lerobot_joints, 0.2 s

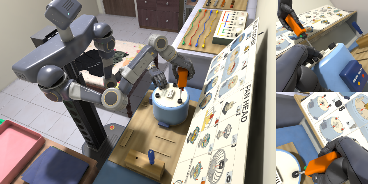R joints -9 93 -55 56 50 -88 24, 588 116 363, 5 -5 -100, 86 50 1, 36, tips 15 19 124, 21 70 125, 5 70 125, -12 70 121, -27 66 109. L joints 77 -3 -37 108 80 -87 -75, 430 196 147, 51 -51 -69, -49 49 -72, 84, tips 15 3 124, 21 -96 125, 4 -96 125, -12 -97 122, -27 -96 107. Torso joints 590. Base. Camera 758 -603 1003, -37 60 -71, 90 42 -10
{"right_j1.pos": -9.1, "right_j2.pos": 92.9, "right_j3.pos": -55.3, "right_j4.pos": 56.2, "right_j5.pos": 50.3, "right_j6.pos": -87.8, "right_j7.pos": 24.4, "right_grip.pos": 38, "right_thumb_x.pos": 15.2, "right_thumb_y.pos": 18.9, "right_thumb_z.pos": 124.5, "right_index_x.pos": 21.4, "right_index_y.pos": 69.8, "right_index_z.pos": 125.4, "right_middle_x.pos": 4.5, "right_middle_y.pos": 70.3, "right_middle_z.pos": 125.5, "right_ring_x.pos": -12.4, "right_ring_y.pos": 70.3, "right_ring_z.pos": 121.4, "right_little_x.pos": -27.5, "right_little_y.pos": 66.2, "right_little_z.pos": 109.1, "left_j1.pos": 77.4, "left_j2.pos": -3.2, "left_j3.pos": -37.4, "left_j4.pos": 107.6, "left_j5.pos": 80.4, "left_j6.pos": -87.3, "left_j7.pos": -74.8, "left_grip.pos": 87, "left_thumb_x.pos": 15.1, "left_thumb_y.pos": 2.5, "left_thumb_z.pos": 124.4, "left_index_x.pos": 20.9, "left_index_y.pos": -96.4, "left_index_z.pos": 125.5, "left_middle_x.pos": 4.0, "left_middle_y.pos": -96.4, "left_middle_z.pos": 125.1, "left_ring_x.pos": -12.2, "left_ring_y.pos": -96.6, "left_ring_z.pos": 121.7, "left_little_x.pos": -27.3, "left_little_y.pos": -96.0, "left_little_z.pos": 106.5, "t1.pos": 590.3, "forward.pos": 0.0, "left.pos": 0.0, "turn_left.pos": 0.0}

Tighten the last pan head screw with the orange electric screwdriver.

{"right_j1.pos": -9.1, "right_j2.pos": 92.5, "right_j3.pos": -55.4, "right_j4.pos": 56.3, "right_j5.pos": 50.0, "right_j6.pos": -87.5, "right_j7.pos": 24.5, "right_grip.pos": 22, "right_thumb_x.pos": 15.2, "right_thumb_y.pos": 52.9, "right_thumb_z.pos": 113.5, "right_index_x.pos": 20.6, "right_index_y.pos": 52.5, "right_index_z.pos": 120.6, "right_middle_x.pos": 4.5, "right_middle_y.pos": 60.3, "right_middle_z.pos": 121.5, "right_ring_x.pos": -11.6, "right_ring_y.pos": 63.7, "right_ring_z.pos": 120.2, "right_little_x.pos": -27.4, "right_little_y.pos": 66.1, "right_little_z.pos": 109.1, "left_j1.pos": 77.2, "left_j2.pos": -3.1, "left_j3.pos": -37.5, "left_j4.pos": 107.3, "left_j5.pos": 79.3, "left_j6.pos": -87.2, "left_j7.pos": -74.5, "left_grip.pos": 72, "left_thumb_x.pos": 15.1, "left_thumb_y.pos": 3.3, "left_thumb_z.pos": 123.9, "left_index_x.pos": 20.2, "left_index_y.pos": -88.1, "left_index_z.pos": 126.8, "left_middle_x.pos": 4.0, "left_middle_y.pos": -90.2, "left_middle_z.pos": 126.1, "left_ring_x.pos": -12.1, "left_ring_y.pos": -96.6, "left_ring_z.pos": 121.7, "left_little_x.pos": -28.3, "left_little_y.pos": -97.6, "left_little_z.pos": 105.7, "t1.pos": 590.0, "forward.pos": -0.1, "left.pos": -0.1, "turn_left.pos": 0.0}
